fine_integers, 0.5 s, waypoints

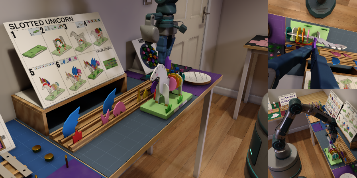R 529 -159 201, 1 2 -100, 28 96 2, 3. Base. Camera 245 666 471, 40 -82 -41, -90 -45 0
52889,-15939,20110,4456,31069,323,287,0,0,0

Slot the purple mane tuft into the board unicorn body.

52859,-15907,17887,2904,31299,320,0,12,-7,-5
